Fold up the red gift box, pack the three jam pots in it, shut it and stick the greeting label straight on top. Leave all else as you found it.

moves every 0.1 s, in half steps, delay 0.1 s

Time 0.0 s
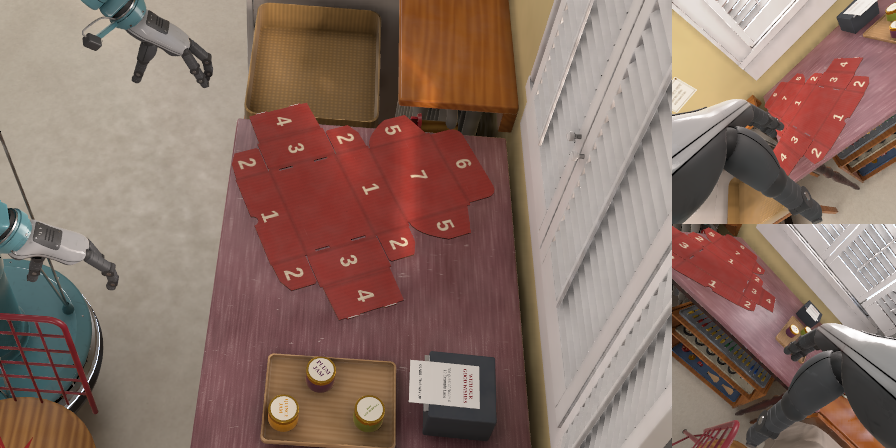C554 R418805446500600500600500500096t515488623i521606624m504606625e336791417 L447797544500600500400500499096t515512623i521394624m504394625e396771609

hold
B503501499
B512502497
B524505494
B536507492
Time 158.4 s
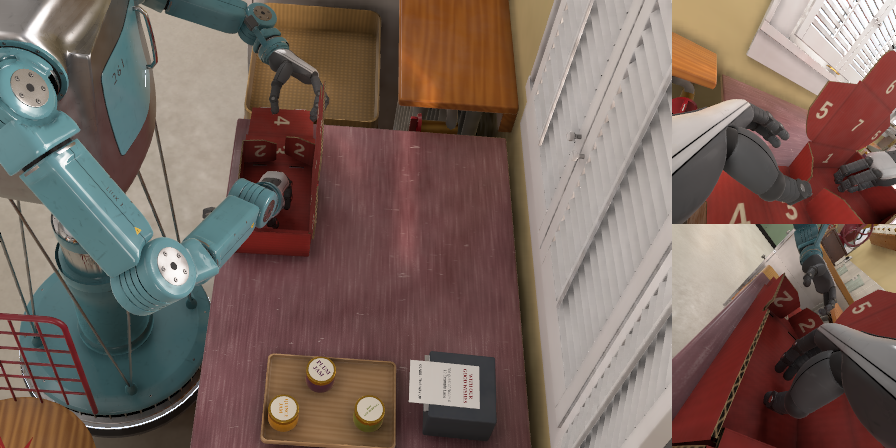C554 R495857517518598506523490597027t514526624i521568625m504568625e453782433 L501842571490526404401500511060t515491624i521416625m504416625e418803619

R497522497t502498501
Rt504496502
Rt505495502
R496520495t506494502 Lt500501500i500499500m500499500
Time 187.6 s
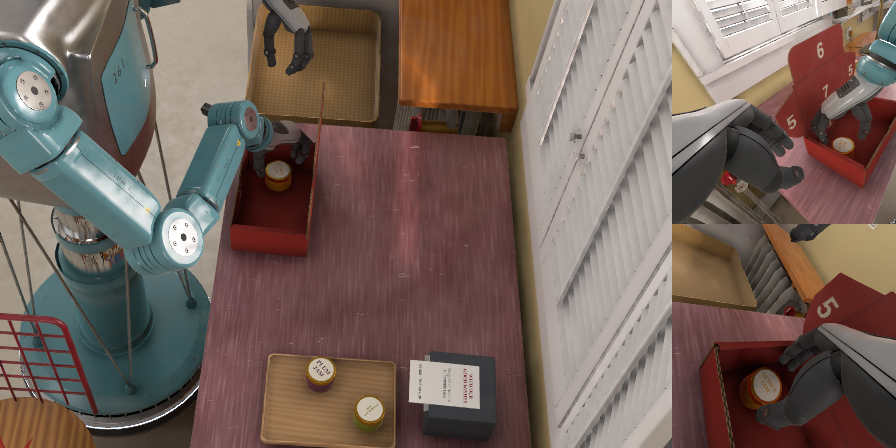C554 R494840537500600500582500557066t515506624i521587625m504587625e454791452 L495817576486590459413509549026t515473624i521433626m504433626e417807610

R492454425
R489476401
R488488391e467468397
R487492389e461462399
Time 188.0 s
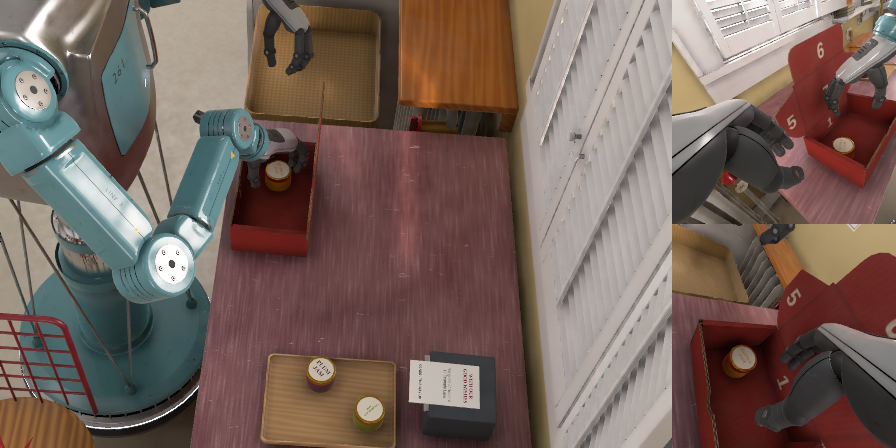C554 R492833518500600500582500557067t515506624i521588625m504588625e450785434 L495817576486590459413509549026t515473624i521433626m504433626e417807610

R489494386500502500500e454458403
R491494386500504500500
R493494387498506501500
R493496387498508501500
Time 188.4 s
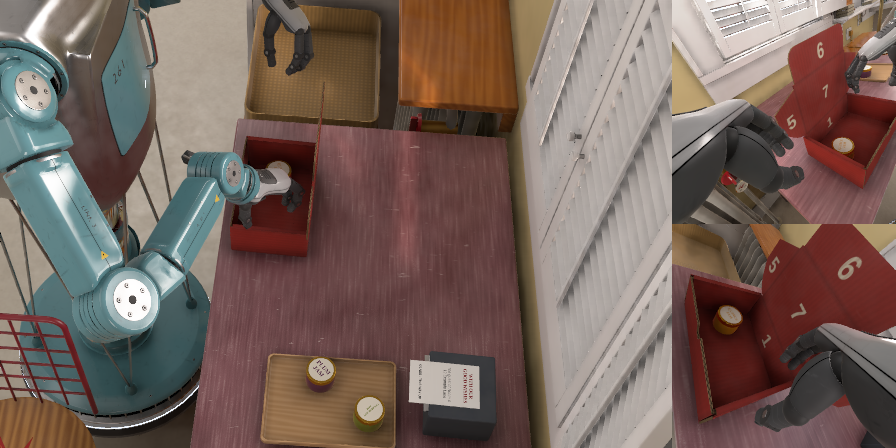C554 R490832494500600500583500555067t515506624i521588625m504588625e439776414 L495817576486590459413509549026t515473624i521433626m504433626e418807610

R495498387501510502500
R498496388501510502500
R506498389500510500500
R515502391500510500500
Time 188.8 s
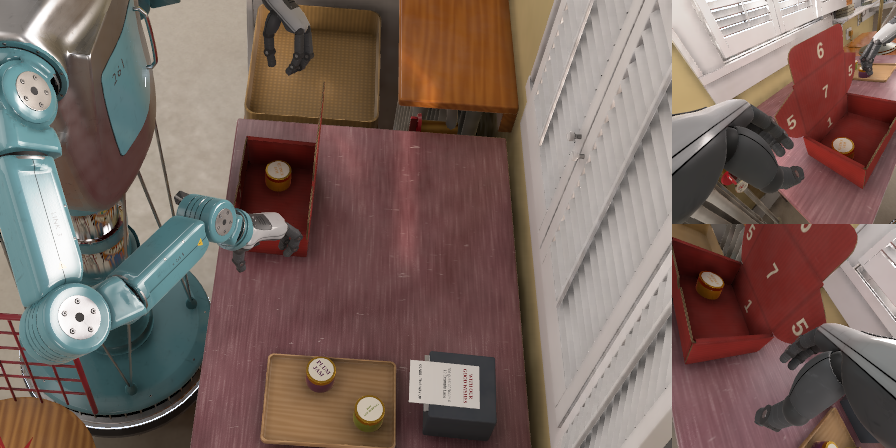C554 R490831470500600500587500549067t515506624i521588625m504588625e426764402 L495817576486590459413509549026t515473624i521433626m504433626e418807610

R527504396498512501500
R541506400498512501500
R552508403500512500500
R560512407500512500500e514482498
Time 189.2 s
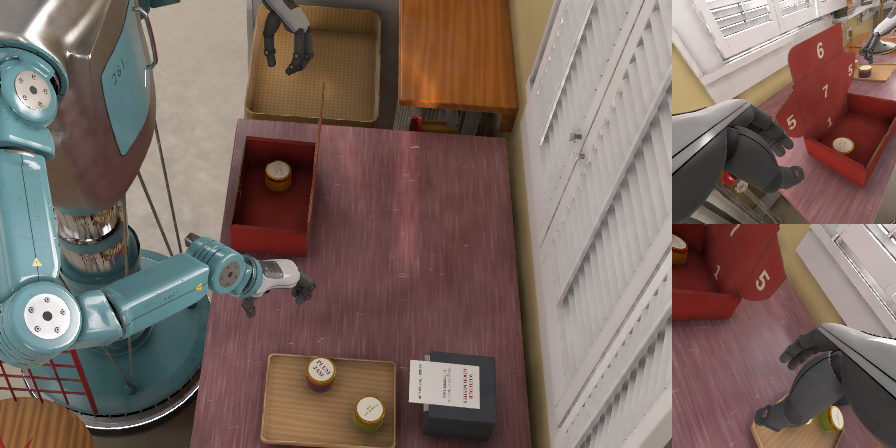C554 R498832448500600500591500542067t515506624i521588625m504588625e422757398 L495817576486590459413509549026t515473624i521433626m504433626e418807610

R564512408500512500500
R562512414499512498500
R538508447
R515502481
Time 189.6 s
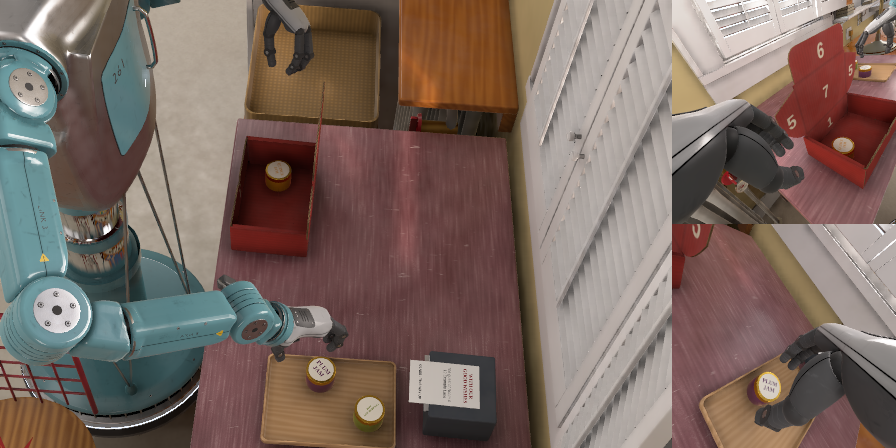C554 R509835432500600501594500535067t515506624i521588625m504588625e426756399 L495817576486590459413509549026t515473624i521433626m504433626e417807610

hold
hold
hold
hold
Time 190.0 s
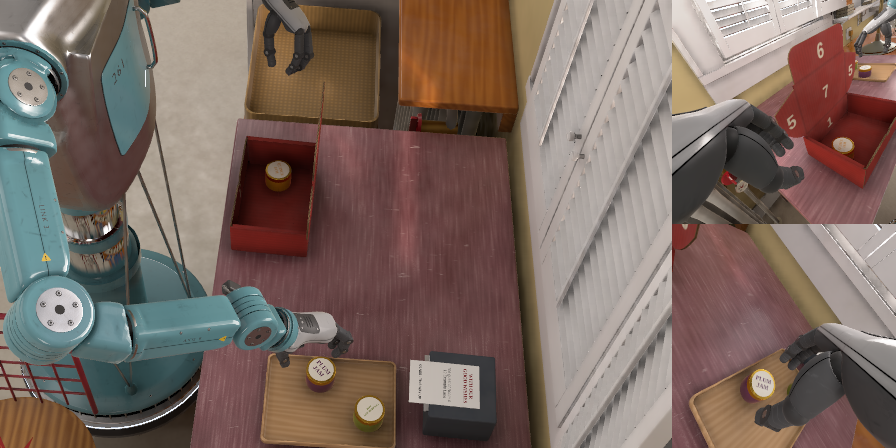C554 R510835431500600500594500535067t515506624i521588625m504588625e426756399 L495817576486590459413509549026t515473624i521433626m504433626e417807610

R516532504t500503500i500498500m500497500
R531562505499500502500m500499500
R531570507t501510500i500494500m500497500
R520558502t500501500i500499500m500499500
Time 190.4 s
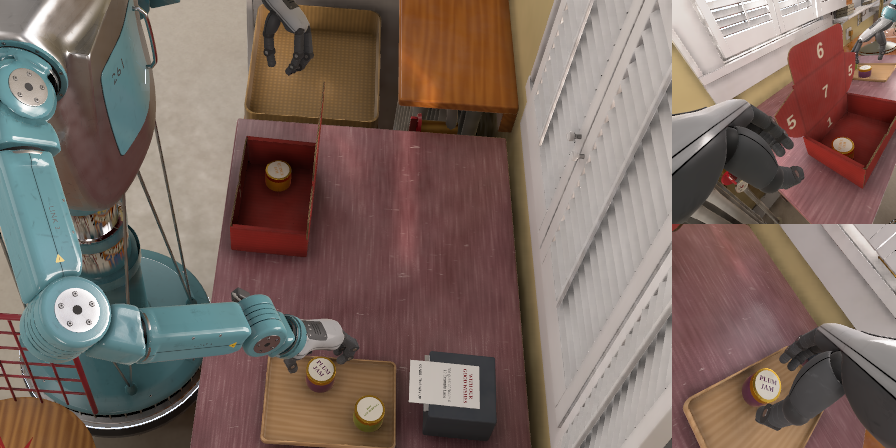C554 R515844432499600500594501535061t515509625i521585625m504586625e432762403 L495817576486590459413509549026t515473624i521433626m504433626e417807610

R508552500t500508500i500495500m500496500
R502546499t500497500i500501500m500499500
R501528502
Rt500496500
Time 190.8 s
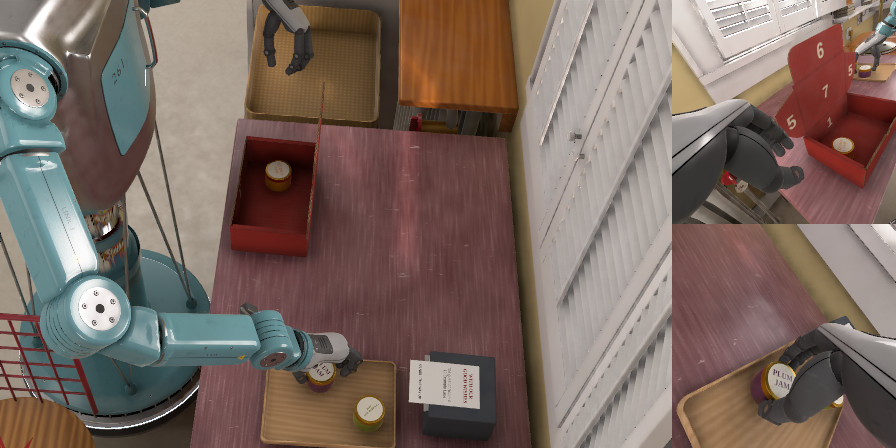C554 R516854432499600500594501535058t515511625i521584625m504584625e435767407 L495817576486590459413509549026t515473624i521433626m504433626e417807610

hold
Rt500503500i500497500m500497500
Rt500508500i500492500m500491500
Rt500512500i500488500m500488500
